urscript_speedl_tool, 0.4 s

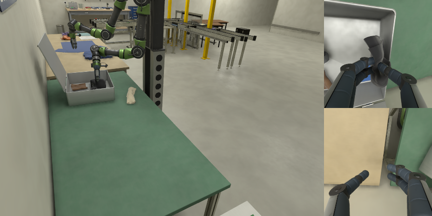R -886 551 2092, -3 100 -7, 61 -4 -79, 40, tips 0 -29 146, 12 28 147, -12 28 146. L -484 646 1481, 2 97 -26, 29 -25 -92, 0, tips 0 6 141, 12 -10 145, -12 -9 145. Base. Camera 817, 2 51 86, 100 -4 0

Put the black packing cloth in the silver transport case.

speedl(in_tool([0.000, 0.000, 0.000, 0.00, 0.00, 0.00]), a=5) # right
rq_move(173) # right
set_thumb([0.000, 0.000, 0.000]) # right
set_index([0.000, 0.000, 0.000]) # right
set_middle([0.000, 0.000, 0.000]) # right
speedl(in_tool([-0.001, 0.003, 0.005, -0.01, 0.00, -0.01]), a=5) # left
rq_move(255) # left
set_thumb([0.000, 0.000, 0.000]) # left
set_index([0.000, 0.000, 0.000]) # left
set_middle([0.000, 0.000, 0.000]) # left
set_base([0.000, 0.000, 0.000])
